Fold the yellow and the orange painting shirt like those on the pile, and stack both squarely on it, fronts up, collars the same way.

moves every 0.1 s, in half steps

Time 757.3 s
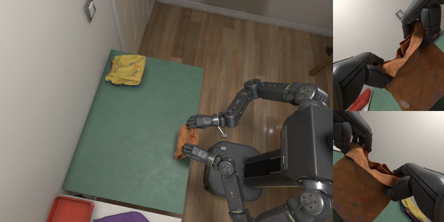C570 R545742314444583496417444495004t514537602i518554605m503553605r489552601l477550592e636742372 L540743287450583525575556464004t515458601i517441605m504440604r489444601l477442592e603740199

R487434501501500477500 L487434504490500480500
R493436501502500479500 L494434503491500481500
R497434497501500480500e435450503 L499434501491500481500
R500430494502498482500e416382550 L500430503492502483500e441448521
R500432497502498482500e413330577 L501428504491502484500e416388488
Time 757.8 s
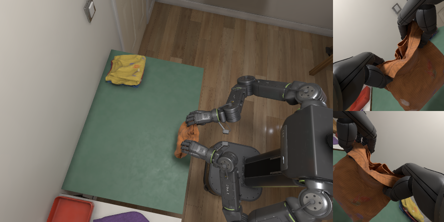C570 R543729313458591497410457493004t514537602i518554605m503553605r489552601l477550592e621732373 L538730288462591519581542460004t515458601i517441605m504441604r489444601l477442592e591732204

R500436506502500482500e427320575 L501434501491500484500e411352471
R501442510499502482500e450344549 L500440497492498486500e424344467
R501450507499502484500e468386527 L500452494493498487500e451378477
R503460503500502489500e480422513 L500462494e472416487
Re488456505 L502476496497500494500e486452494
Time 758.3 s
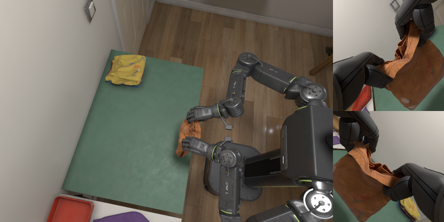C570 R543718314468595498405468493004t514537602i518554605m503553605r489552601l477550592e610702384 L539718288471595514585532458004t515458601i517441605m504441604r489444601l477442592e577706199

R503488500
hold
hold
L503498500
hold
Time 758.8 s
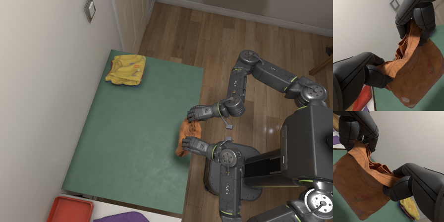C570 R543716314469595498405469494004t514537602i518554605m503553605r489552601l477550592e609699384 L538717287472595513585531458004t515458601i517441605m504441604r489444601l477442592e576703198

hold
hold
L503500503
hold
hold
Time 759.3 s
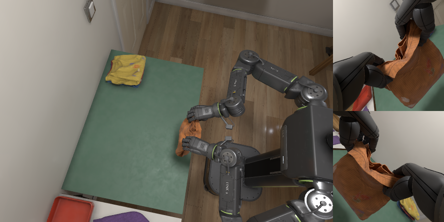C570 R543716314469595498405469494004t514537602i518554605m503553605r489552601l477550592e609699384 L539717288472595513585531458004t515458601i517441605m504441604r489444601l477442592e576703199

L503498500
hold
hold
hold
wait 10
B503496500
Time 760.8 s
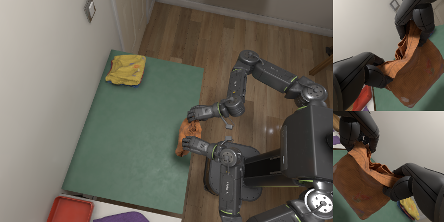C570 R543716314469595498405469494004t514537602i518554605m503553605r489552601l477550592e609699384 L539717288472595513585531458004t515458601i517441605m504441604r489444601l477442592e576703199

B508490500
B514483500
B519477500
B524470500
L501498504500500500500 B529465500
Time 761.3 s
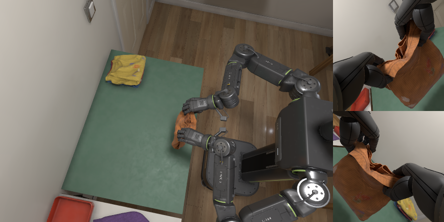C570 R537716325469595498405469494004t514537602i518554605m503553605r489552601l477550592e603699396 L533717299472595513585531458004t515458601i517441605m504441604r489444601l477442592e570703210

B533460501
B537456501
B540452500
B542449500
B543447501
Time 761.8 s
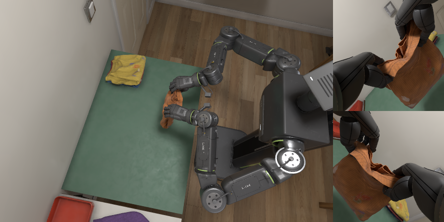C570 R522716353469595498405469493004t514537602i518554605m503553605r489552601l477550592e588699423 L517717327472595514585531458004t515458601i517441605m504441604r489444601l477442592e555703238

B544446501
L504498499 B545446500
B545446500
B544447500
B542449500
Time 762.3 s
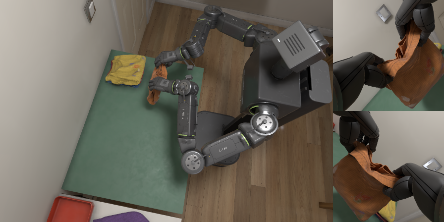C570 R504716386469595498405469493004t514537602i518554605m503553605r489552601l477550592e570699456 L499717360472595513586531458004t515458601i517441605m504441604r489444601l477442592e537703271

B540452500
B537455501
B533459501
B529464500
B525470500
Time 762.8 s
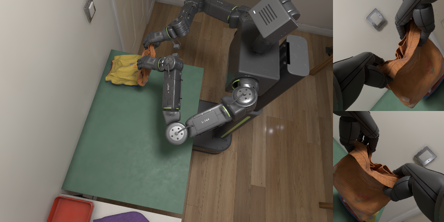C570 R489716413469595498405469493004t514537602i518554605m503553605r489552601l477550592e555699483 L485717387472595513586531458004t515458601i517441605m504441604r489444601l477442592e523703297

B520477500
B514483500
B509489500
hold
hold
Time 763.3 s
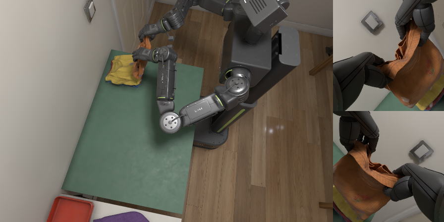C570 R484716422469595498405469493004t514537602i518554605m503553605r489552601l477550592e550699492 L480717396472595513586531458004t515458601i517441605m504441604r489444601l477442592e518703306

hold
hold
hold
hold
hold
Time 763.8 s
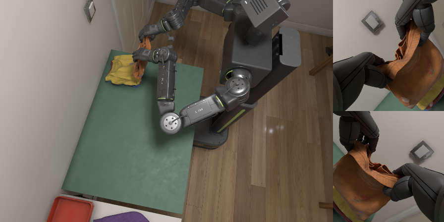C570 R484716422469595498405469493004t514537602i518554605m503553605r489552601l477550592e550699492 L480717395472595513586531458004t515458601i517441605m504441604r489444601l477442592e518703306

hold
hold
hold
hold
hold
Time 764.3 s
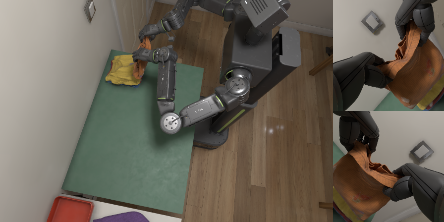C570 R484716422469595498405469493004t514537602i518554605m503553605r489552601l477550592e550699492 L480717395472595513586531458004t515458601i517441605m504441604r489444601l477442592e518703306

hold
hold
R503504500 L504504502
R503510503e504492507 L506510503e499494499
R504520507500498500500e509484513 L507520507500498500500e496486501
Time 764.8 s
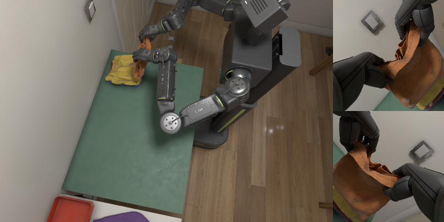C570 R484717422469595498405469493004t514537602i518554605m503553605r489552601l477550592e550699492 L480718395472595513586531458004t515458601i517441605m504441604r489444601l477442592e518703306

R504526510500496500500e512478519 L507526507500496500500e494480503
R504534513e513482518 L508534509499496499500e493482504
R504538513500496497500e514494515 L510538507499496499500e494484505
R502538511e511504509 L510536507e496490504
R501534507 L505534506499498499500e496492504
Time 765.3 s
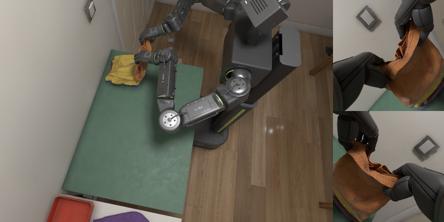C570 R484724424470595497405470491004t514537602i518554605m503553605r489552601l477550592e553696496 L481725397473595512587530460004t515458601i517441605m504441604r489444601l477442592e517700307

R498530504 L503530503e497494503
R497526503500500497500 L499524501499498496500e497494503
R496522501500500494500 L496520501499500496500e497492503
R493520501500500494500 L493518501497500494500e496488504
R490518501500500494500 L490516501497500494500e495492507
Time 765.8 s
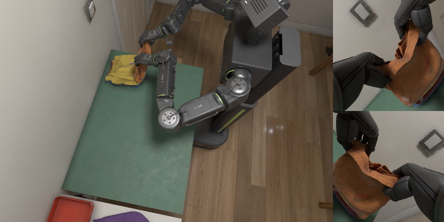C570 R483730425473596497404473491004t514537602i518554605m503553605r489552601l477550592e553698496 L481731398475596511588527461004t515458601i517441605m504441604r489444601l477442592e516698307

R489516502502500493500 L489516502497500494500e495494507
R486516502502500493500 L484516504497500494500
R481514503502500493500 L481516503497500494500
R477514502500500492500 L479516503498500491500
R473514503500500492500 L474514505498500491500
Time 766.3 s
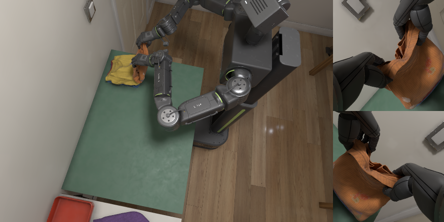C570 R480734425478598498403478490004t514537602i518554605m503553605r489552601l477550592e551699494 L477734399480598509589522460004t515458601i517441605m504441604r489444601l477442592e515697309

R470514503500500492500 L471514504496500493500
R469514504500500492500 L469514504496500493500
R469514504500500492500 L469514504496500493500
R470516506500500492500 L469514504496500493500
R469518504500500492500 L470518503496500493500
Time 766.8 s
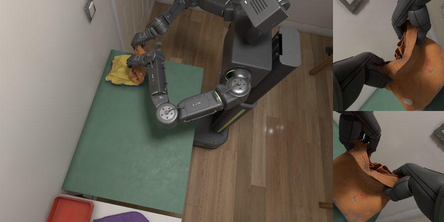C570 R473737426485599498402485490004t514537602i518554605m503553605r489552601l477550592e548699490 L470738400486599506590515460004t515458601i517441605m504441604r489445601l477442592e514698313

R469520504502500490500 L469520504496500490500
R467524503502500490500 L469524504496500490500
R467526503502500490500 L467526506496500490500
R469526504502500490500 L469526504495500491500
R471524504500500492500 L471524504496500493500
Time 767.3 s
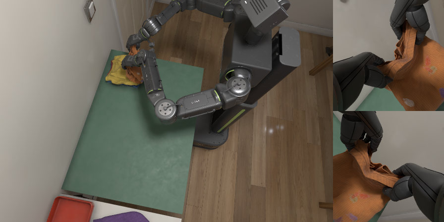C570 R466743427493600499401493490004t514537602i518554605m503553605r489552601l477550592e545700485 L463743401493600503591507459004t515458601i517441605m504441604r489445601l477442592e512699317

R479518503502500493500 L479520503497500494500
R486514502502500496500 L486514502499500496500
R493506501
hold
hold
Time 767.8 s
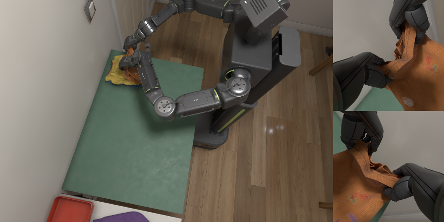C570 R462746428496600500401496490004t514537602i518554605m503553605r489552601l477550592e543700483 L460746401497600502591504459004t515458601i517441605m504441604r489445601l477442592e512699320

hold
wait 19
R500502500 L497502500499500499500e498494504
R496504501500500497500 L494504500
R490510501 L489508502497500497500
R483512502500500494500 L483512502499500496500
